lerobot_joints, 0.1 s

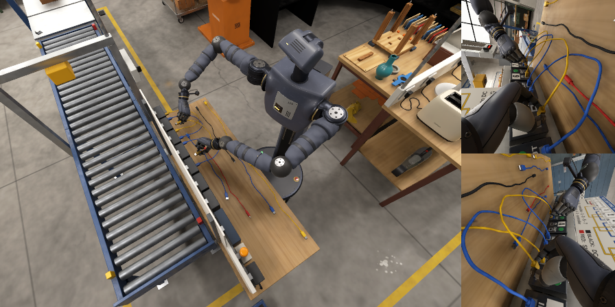R joints 96 100 -120 99 144 -33 -131, 455 -495 94, 64 -14 -76, 25 97 3, 4, tips 15 34 124, 16 60 125, 6 44 64, -10 42 57, -22 42 51. L joints 79 -2 -103 81 45 -28 -8, 520 -245 94, 62 -21 -75, 26 96 -5, 3, tips 15 -34 124, 16 -60 126, 7 -44 64, -10 -43 56, -22 -42 51. Torso joints 768. Base. Camera 852 353 1227, -34 -35 -87, -69 72 -2
{"right_j1.pos": 96.2, "right_j2.pos": 100.0, "right_j3.pos": -119.9, "right_j4.pos": 99.0, "right_j5.pos": 143.9, "right_j6.pos": -32.7, "right_j7.pos": -130.8, "right_grip.pos": 4, "right_thumb_x.pos": 15.1, "right_thumb_y.pos": 33.7, "right_thumb_z.pos": 124.3, "right_index_x.pos": 15.5, "right_index_y.pos": 60.4, "right_index_z.pos": 125.3, "right_middle_x.pos": 6.1, "right_middle_y.pos": 44.5, "right_middle_z.pos": 63.9, "right_ring_x.pos": -9.7, "right_ring_y.pos": 42.4, "right_ring_z.pos": 56.9, "right_little_x.pos": -21.8, "right_little_y.pos": 41.8, "right_little_z.pos": 51.3, "left_j1.pos": 79.2, "left_j2.pos": -2.3, "left_j3.pos": -102.7, "left_j4.pos": 80.7, "left_j5.pos": 44.6, "left_j6.pos": -27.8, "left_j7.pos": -8.5, "left_grip.pos": 4, "left_thumb_x.pos": 14.9, "left_thumb_y.pos": -33.7, "left_thumb_z.pos": 124.1, "left_index_x.pos": 15.5, "left_index_y.pos": -59.9, "left_index_z.pos": 125.7, "left_middle_x.pos": 6.9, "left_middle_y.pos": -44.3, "left_middle_z.pos": 63.7, "left_ring_x.pos": -9.8, "left_ring_y.pos": -42.6, "left_ring_z.pos": 56.2, "left_little_x.pos": -21.8, "left_little_y.pos": -42.0, "left_little_z.pos": 51.1, "t1.pos": 767.6, "forward.pos": 0.0, "left.pos": 0.0, "turn_left.pos": 0.0}

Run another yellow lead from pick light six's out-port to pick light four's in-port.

{"right_j1.pos": 96.9, "right_j2.pos": 97.3, "right_j3.pos": -121.1, "right_j4.pos": 96.2, "right_j5.pos": 146.3, "right_j6.pos": -32.7, "right_j7.pos": -132.3, "right_grip.pos": 0, "right_thumb_x.pos": 16.0, "right_thumb_y.pos": 40.5, "right_thumb_z.pos": 122.3, "right_index_x.pos": 16.6, "right_index_y.pos": 53.1, "right_index_z.pos": 123.2, "right_middle_x.pos": 6.0, "right_middle_y.pos": 44.5, "right_middle_z.pos": 64.1, "right_ring_x.pos": -9.8, "right_ring_y.pos": 42.3, "right_ring_z.pos": 56.9, "right_little_x.pos": -21.4, "right_little_y.pos": 41.8, "right_little_z.pos": 51.3, "left_j1.pos": 78.1, "left_j2.pos": -3.2, "left_j3.pos": -101.2, "left_j4.pos": 76.8, "left_j5.pos": 49.0, "left_j6.pos": -26.7, "left_j7.pos": -14.8, "left_grip.pos": 0, "left_thumb_x.pos": 15.9, "left_thumb_y.pos": -40.7, "left_thumb_z.pos": 122.1, "left_index_x.pos": 16.5, "left_index_y.pos": -52.9, "left_index_z.pos": 123.7, "left_middle_x.pos": 6.9, "left_middle_y.pos": -44.3, "left_middle_z.pos": 63.9, "left_ring_x.pos": -10.0, "left_ring_y.pos": -42.6, "left_ring_z.pos": 55.8, "left_little_x.pos": -21.5, "left_little_y.pos": -42.0, "left_little_z.pos": 51.1, "t1.pos": 767.5, "forward.pos": 0.0, "left.pos": 0.0, "turn_left.pos": 0.0}
